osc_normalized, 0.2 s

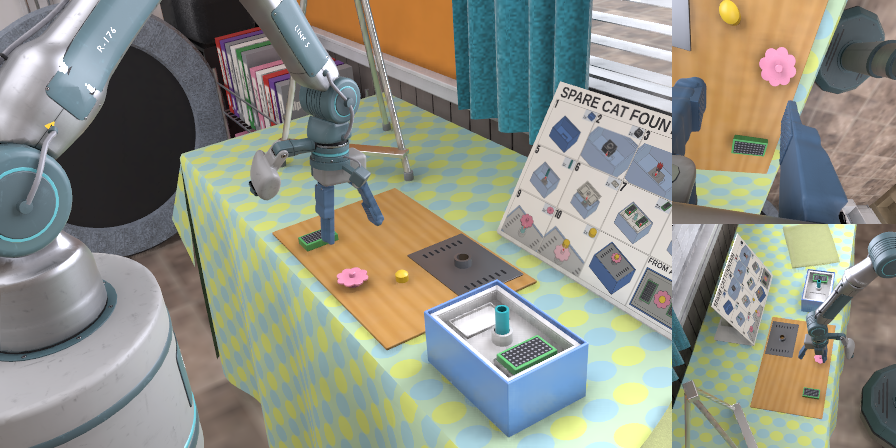R 511 159 93, -14 0 -99, -99 4 14, 82. Camera 42 -838 726, 38 79 -49, 86 -49 -13

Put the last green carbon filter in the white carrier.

[-0.009, 0.282, -0.061, 0.000, 0.000, 0.000, -0.82]
